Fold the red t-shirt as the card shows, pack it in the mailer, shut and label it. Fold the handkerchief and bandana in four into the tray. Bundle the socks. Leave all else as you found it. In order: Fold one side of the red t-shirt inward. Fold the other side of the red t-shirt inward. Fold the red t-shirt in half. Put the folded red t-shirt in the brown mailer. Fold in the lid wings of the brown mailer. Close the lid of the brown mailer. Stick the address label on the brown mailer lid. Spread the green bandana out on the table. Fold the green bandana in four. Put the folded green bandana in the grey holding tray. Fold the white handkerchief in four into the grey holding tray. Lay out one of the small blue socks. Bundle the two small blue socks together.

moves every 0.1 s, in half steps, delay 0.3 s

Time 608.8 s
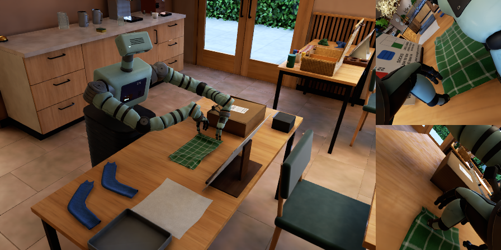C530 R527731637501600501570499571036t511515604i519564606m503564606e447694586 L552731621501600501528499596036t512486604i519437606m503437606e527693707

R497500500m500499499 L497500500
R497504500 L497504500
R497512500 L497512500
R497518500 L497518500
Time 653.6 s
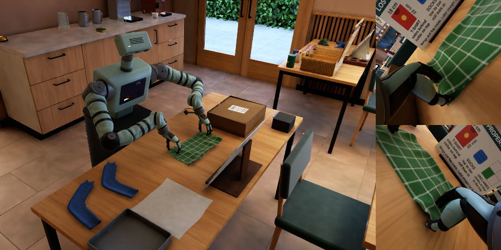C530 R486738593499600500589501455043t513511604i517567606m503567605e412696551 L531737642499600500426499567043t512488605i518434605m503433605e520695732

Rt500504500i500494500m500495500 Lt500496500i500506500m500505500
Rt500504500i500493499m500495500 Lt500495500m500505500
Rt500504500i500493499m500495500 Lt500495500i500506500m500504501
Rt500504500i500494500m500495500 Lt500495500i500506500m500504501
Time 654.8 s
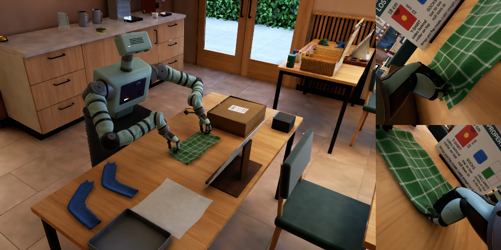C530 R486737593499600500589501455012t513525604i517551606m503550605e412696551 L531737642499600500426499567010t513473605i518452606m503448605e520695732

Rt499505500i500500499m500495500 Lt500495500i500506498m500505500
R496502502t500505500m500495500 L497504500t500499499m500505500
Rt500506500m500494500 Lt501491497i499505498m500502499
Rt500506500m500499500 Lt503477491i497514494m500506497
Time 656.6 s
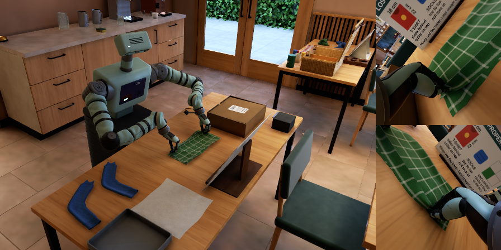C530 R486737593499600500589501455000t514532606i517545605m503541606e413696551 L531738642499600500426499567000t512468604i518459605m507456604e520696732

R501504499
R501504499 L501504499
R501504499 L501504499
R501504499 L501504499
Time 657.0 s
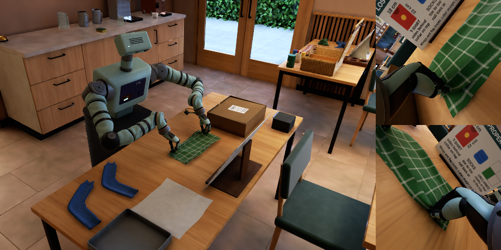C530 R487738593499600500589501455000t514532606i517545605m503540606e413696551 L531738641499600500426499567000t512468604i518459605m507456604e520696732

R501504499
L501504499
R501504499
L500506500
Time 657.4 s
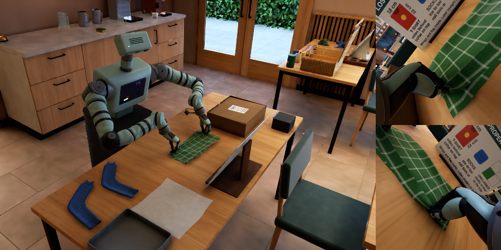C530 R487738593499600500589501455000t514532606i517545605m503540606e413696551 L532738641499600500426499567000t512468604i518459605m507456604e520696731

hold
L500504500
hold
hold
R501494496497500497500 L500494500500502497500
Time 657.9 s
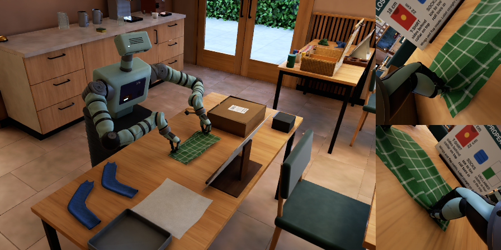C530 R487738593499600500589501455000t514532606i517545605m503540606e413696551 L532738641499600500426499567000t512468604i518459605m507456604e520696731

R503482494497498494500 L501482499497502494500
R507466493495498490500 L503464497494500492500
R510452490492498488500 L503452497492500488500
R512444484491498486500 L504444496491500486500
R516442480491498486500 L510442493491500486500
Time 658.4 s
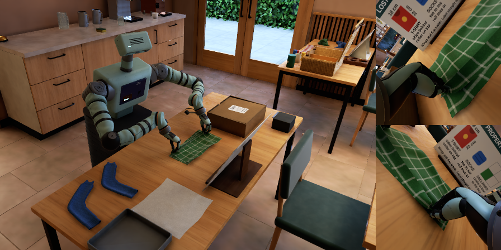C530 R489734591503600498590497456000t514532606i517544605m503541606e413694550 L533734640502600498426503568000t512468604i518459605m507456604e520694732

R520444478490498488500 L514444488491500486500
R522446477490498488500 L515444487491500486500i496523486
R522444477491496486500 L515444487491500486500
R522444477491496486500e501470490 L515446487492500488500
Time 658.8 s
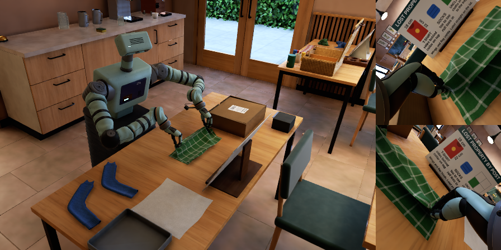C530 R492723588512599492589486457000t514532606i517544605m503541606e414689548 L535723639512599492427514567000t512468604i518460605m507456604e522691732

R522446477490496488500e503470491 L516444485491500489500
R522446477490496488500e501474493 L516446485490500488500
R523448475490496488500e501476493 L516448485491500486500
R525450474491498489500 L516448485492500488500
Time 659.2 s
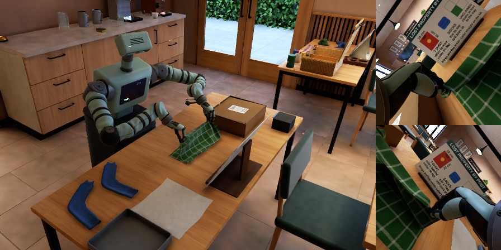C530 R498711582522597485589474461000t514532606i517544605m503541606e414683546 L540711635521597486429525566000t512468604i518460605m507456604e524687730

R523454475493498490500 L515452487492500488500
R523458478493500490500 L512460490493500490500
R518468484494500492500i498478488 L510468493496500493500
R512478490497500494500 L507478496497500494500
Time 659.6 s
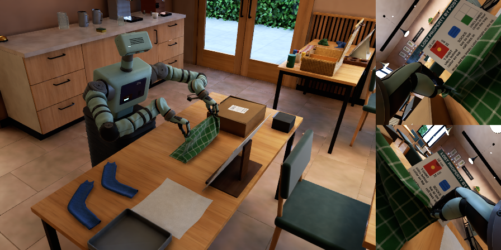C530 R505700576530593479587464466000t514532606i517544605m503541606e415678545 L544700632530593480432536564000t512467604i518460605m507456605e526685728

R504486493 L501486499
R500494497
hold
hold
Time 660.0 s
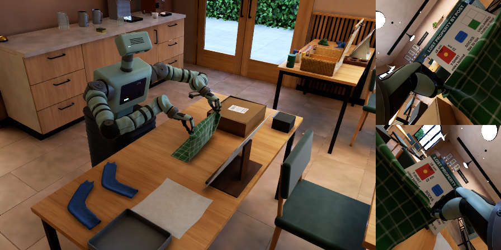C530 R509694573534591476585459467000t514533606i518544605m503540606e416676545 L547694630535591477434541563000t512467604i518460605m507456605e527684727

hold
hold
hold
hold
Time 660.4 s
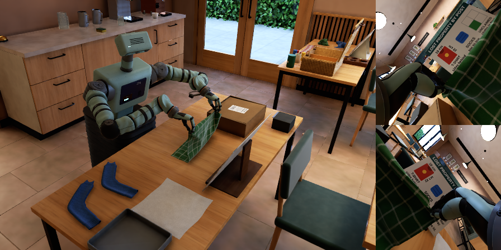C530 R509694573535591476585459467000t515533606i518544605m503540606e416676545 L547694630535591477434541563000t512467604i518460605m507456605e527684727

hold
hold
hold
R506498497500498500500 L504500498
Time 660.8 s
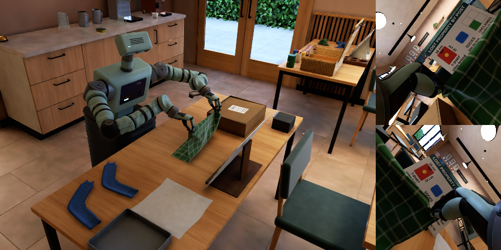C530 R509694573535591476585459467000t515533606i518544605m503540606e416676545 L547694630535591477434541563000t512467604i518460605m507456605e527684727

R517500494501496499500 L511506497501498499500
R528502488501494499500 L518512495503496500500
R535506483501492499500 L524514492503496500500
R538510483503492500500 L529520492503496500500
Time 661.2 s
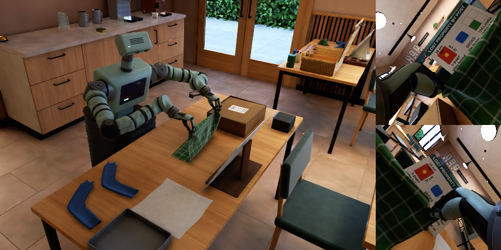C530 R510694572535591477585459468000t515533606i518544605m503540606e416676545 L547695630535591477434541563000t512467604i518460605m507456605e527684726

R540514483 L529526492
R540520483501498501500 L531528490501498501500
R538528486 L531532490
R535534486501500501500e523506516 L529536489503500503500
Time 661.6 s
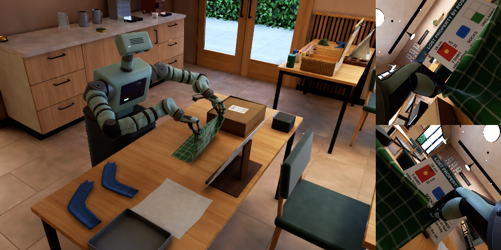C530 R520697568536591480587460471000t515533606i518544605m503540606e419677547 L554701628535591480432540562000t511467604i518460605m507456605e526687724

R532538486502500504500 L529538489502500504500
R529538486 L529536489500500503500
R528538488501500501500 L527538489503500503500
R525536488503500503500 L525536491503500503500
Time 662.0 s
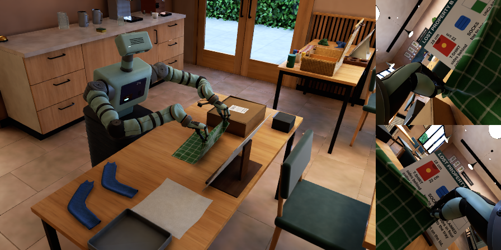C530 R528704565534592481588462471000t515533606i518544605m503540606e425678550 L561708625533593482431537562000t511467604i518460605m507456605e526690721

R521532489 L521530492
R514524491501500501500 L514524494500500503500
R508516494 L510516495
R503506497 L504506498
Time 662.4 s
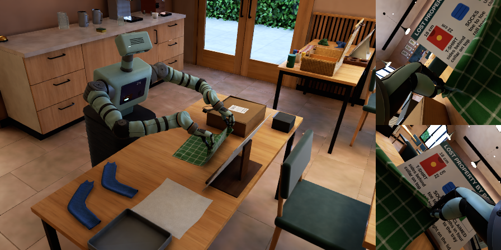C530 R534713563531594483589465471000t515533606i518544605m503540606e429681554 L567717623531594483430534562000t511467604i518460605m507456605e525693718

hold
hold
hold
R490500505 L490498507
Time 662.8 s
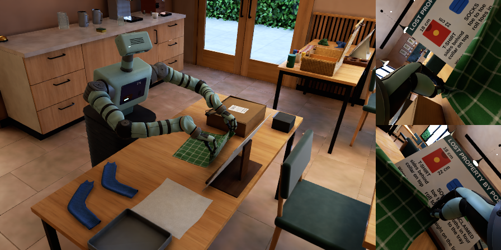C530 R537717562531594484589466471000t515533606i518544605m503540606e430682556 L570721622530594483429533562000t511467604i518460605m507456605e525694717

R482502511499500499500 L481502515500498497500
R472506515498500496500 L471504522498496493500e492508520
R465510520498500496500 L463506525498496493500
R458512521497500494500 L454510528496496493500t507466480
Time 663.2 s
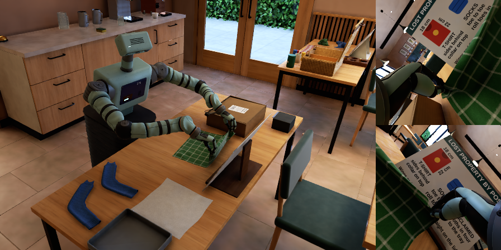C530 R535718563531594483589465471000t515533605i518544605m503540606e429683555 L568721624531594483429534562000t511467604i518460605m507456605e524695719

R453516524497500492500e464528489 L452512531495498490500
R447518524495500490500e460532490 L449514529497500489500
R444520525494500489500e457538493 L449516526495500490500
R446522523494500489500e457540496 L450518524494500489500
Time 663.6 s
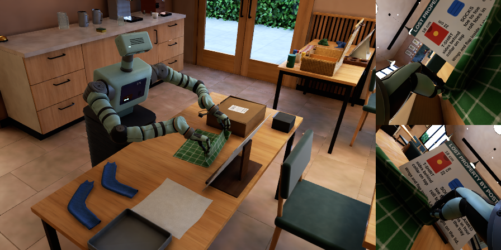C530 R527721568536591482587460472000t515533605i518545605m503540606e422689552 L559724630537591481430540559000t511467604i518460605m507456605e520699727

R448524523494500489500e459542500 L451520523495500487500
R448526523492500488500e459542503 L454520523495500487500
R448528523494500489500e459540506 L457520523494500489500
R453524521495500490500e462534508 L461516518495500490500
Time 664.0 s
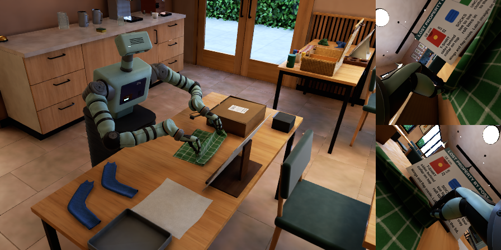C530 R514727574545586477583450474000t515533605i518545605m503540606e412698551 L547729636546586477434550557000t511467604i518460605m507456605e514704733

R458520518495500490500e466530507 L465514517497502492500
R468516514e475522507 L474510514497502494500
R478512509498500496500e483516506 L481506509498500496500
R487504505e492506503 L490502505
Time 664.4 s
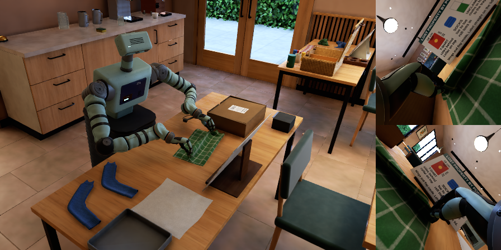C530 R506731578551582474579444476000t515533605i518545605m503540606e403705553 L540732639551582474438556555000t511467604i518460605m507456605e507709739

Re499502501
hold
hold
R499496499502502504500 L500494500502500504500
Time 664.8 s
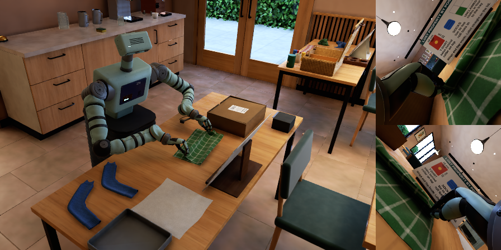C530 R503733580552581474578442476000t515533605i518545605m503540606e401708553 L537733641552581474439557555000t511467604i518460605m507456605e505710740

R499492499503502511500 L500490500505500510500
R500486497508500518500 L501486501509500517500
R500482497511500521500 L503482500512502522500
R500482497512502525500e526466486 L503482500512502525500
R500484497514502529500 L500484500515500528500
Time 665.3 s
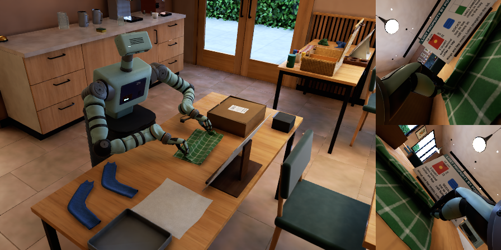C530 R503733580547585475581447475000t515533605i518545605m503540606e403706553 L538732641548584476436553556000t511467604i518460605m507455605e507709739

R500486497515500531500 L500486500517500529500
R500488497515500531500 L501488499515500531500e533470479
R497490497514500529500 L500490500515500531500
R496494499514500529500 L499492501515500531500
